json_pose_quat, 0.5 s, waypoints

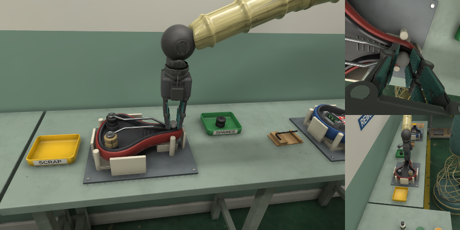R 629 189 105, -1 0 -100, -22 -98 0, 22. Camera 87 383 511, 78 -27 -56, -30 -95 5
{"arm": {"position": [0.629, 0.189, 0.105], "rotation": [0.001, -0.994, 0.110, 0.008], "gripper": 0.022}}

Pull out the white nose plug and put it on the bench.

{"arm": {"position": [0.628, 0.189, 0.103], "rotation": [0.000, -0.997, 0.071, 0.008], "gripper": 0.000}}
